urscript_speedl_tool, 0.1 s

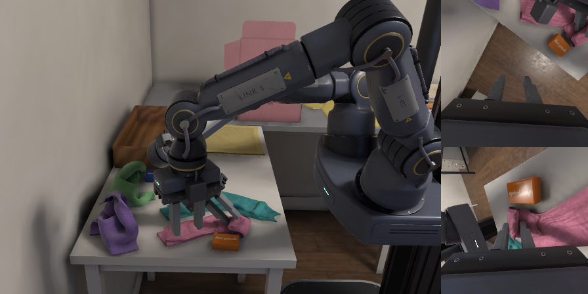R 42 563 813, 70 70 -12, -69 71 12, 20. L -48 461 634, 0 100 0, 87 0 49, 35. Base. Camera 1371, 1 42 91, 100 -3 0

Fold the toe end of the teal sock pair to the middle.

speedl(in_tool([0.002, -0.018, 0.000, 0.00, 0.00, 0.00]), a=5) # right
rq_move(190) # right
speedl(in_tool([0.000, 0.000, 0.000, 0.00, 0.00, 0.00]), a=5) # left
rq_move(173) # left
set_base([0.000, 0.000, 0.00])
